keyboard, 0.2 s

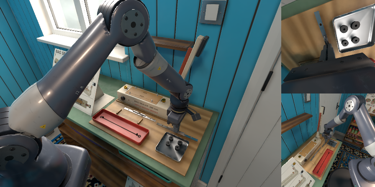R 130 571 495, 0 100 0, -55 0 -83, 3. Base. Camera 600, -3 59 81, 100 6 0

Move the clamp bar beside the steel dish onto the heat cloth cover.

> a5 r16 w3 x3
